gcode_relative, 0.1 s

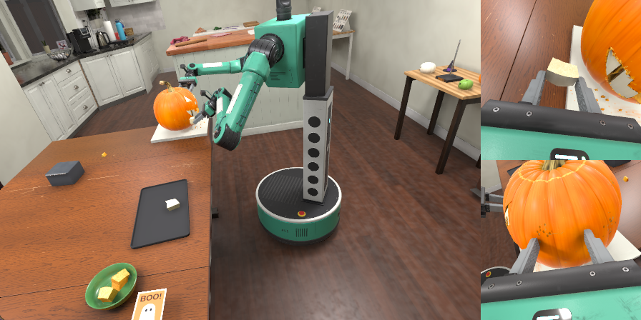R 704 82 973, -16 89 -42, 98 17 -1, 70. L 492 292 898, 74 41 -54, 49 -87 2, 47. Base. Camera -406 1409 1489, 42 -73 -54, -89 -43 -12

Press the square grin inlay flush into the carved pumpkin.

T1 G91 G1 X0.0 Y0.0 Z0.0 A0.0 B0.0 C0.0 S70.0
T2 G91 G1 X-0.2 Y-29.1 Z-1.3 A-0.8 B-0.7 C-1.4 S44.6
